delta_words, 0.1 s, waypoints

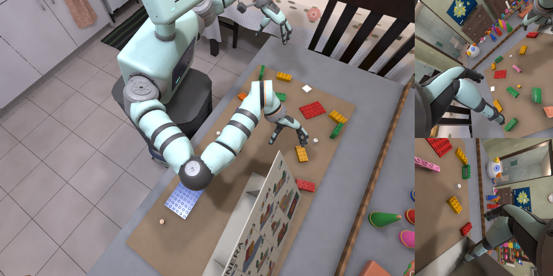R 225 652 296, 0 87 -49, 100 -4 -6, 81, tips 13 -10 103, 18 89 104, 3 90 105. L 190 518 634, 0 100 0, -92 0 40, 81, tips 13 10 103, 18 -89 104, 3 -90 105. Base. Camera 819, -5 90 44, 100 6 0

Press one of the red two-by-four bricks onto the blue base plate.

R right 60 down 80 near 70 tipnear 4 cw 9 tipleft 2t500500500i500500500m500500500 L up 1
